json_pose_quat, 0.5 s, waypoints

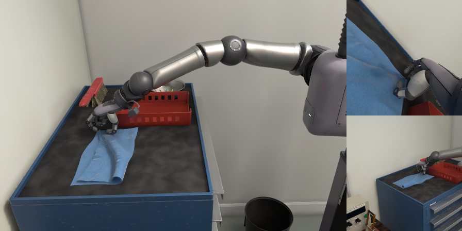R 731 36 970, 20 5 -98, 98 6 20, 15, tips 14 20 91, 14 59 92, 6 36 62, -9 34 55. Camera 417 793 1438, 11 -88 -47, -99 -11 -2
{"arm": {"position": [0.731, 0.036, 0.970], "rotation": [0.054, 0.679, 0.727, 0.088], "gripper": 0.015, "thumb": [0.014, 0.020, 0.091], "index": [0.014, 0.059, 0.092], "middle": [0.006, 0.036, 0.062], "ring": [-0.009, 0.034, 0.055]}}

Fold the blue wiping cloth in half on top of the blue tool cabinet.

{"arm": {"position": [0.734, 0.035, 0.979], "index": [0.014, 0.059, 0.091], "ring": [-0.009, 0.034, 0.056]}}
